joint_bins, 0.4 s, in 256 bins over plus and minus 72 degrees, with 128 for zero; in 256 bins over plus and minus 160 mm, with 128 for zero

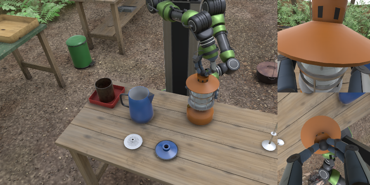R joints -47 34 66 7 -68 166, 502 242 305, -7 -11 -99, -50 -86 13, 18, tips 0 -19 144, 12 16 146, -12 17 146. L joints 32 -7 62 90 -83 -32, 498 241 184, 97 -21 -9, -21 -98 0, 126, tips 0 75 145, 12 -74 146, -12 -74 147. Torso joints 826. Base. Camera 1415 343 1002, -67 -33 -66, -35 93 -11

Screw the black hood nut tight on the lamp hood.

130 130 126 144 121 96 56 128 119 130 128 138 130 128 138 130 128 128 128 128 128 128 254 128 128 128 128 128 128 128 128 128 128 128 128 128
